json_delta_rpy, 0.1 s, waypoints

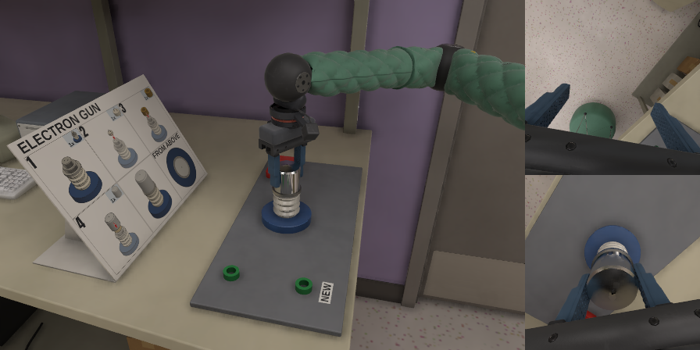R 525 -551 121, 0 0 -100, 83 55 0, 56. L 903 -24 314, 0 0 -100, 0 -100 0, 110. Camera 647 201 557, -8 -87 -49, -99 10 -2

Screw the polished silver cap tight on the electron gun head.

{"right": {"position": {"x": -0.3, "y": -0.3, "z": 0.6}, "rotation": {"roll": 0.0, "pitch": 0.1, "yaw": -39.5}, "grip": 0.41}, "left": {"position": {"x": 0.3, "y": -0.2, "z": 0.2}, "rotation": {"roll": -0.1, "pitch": -0.1, "yaw": 0.0}}}
